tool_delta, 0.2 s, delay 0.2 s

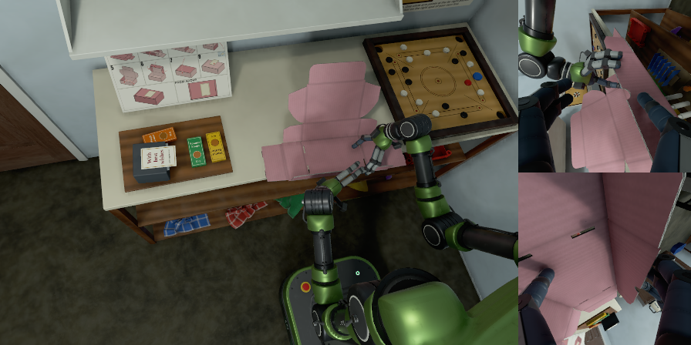R 475 1094 498, -42 82 -40, 7 -41 -91, 121, tips 0 -77 140, 12 60 146, -12 61 146. L 398 1028 417, 74 23 63, -29 96 -1, 89, tips 0 54 145, 12 -52 146, -12 -51 146. Base. Camera 1900, 8 93 37, 100 -9 0

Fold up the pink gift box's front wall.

R506498507495501505481t500514506i500497501m500498501 L510500497501498499499t500499500i500500500m500500500 B500500500
